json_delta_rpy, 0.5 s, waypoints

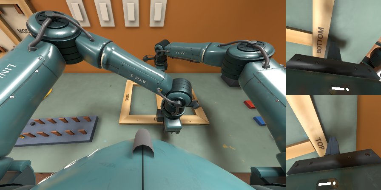R 631 -97 828, 20 -1 -98, 98 0 20, 0. L 283 -94 828, 0 0 -100, -100 0 0, 0. Base. Head 0 47. Camera 109 0 1215, 68 0 -73, 0 -100 0

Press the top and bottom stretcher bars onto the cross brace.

{"right": {"position": {"x": -14.7, "y": 0.8, "z": -9.9}, "rotation": {"roll": 0.0, "pitch": 0.9, "yaw": 0.0}, "grip": 0.01}, "left": {"position": {"x": 17.2, "y": 0.7, "z": -9.3}, "rotation": {"roll": 0.5, "pitch": -0.5, "yaw": 0.5}}, "base": {"forward": 0.0, "left": 0.1, "turn_left": 0.0}}
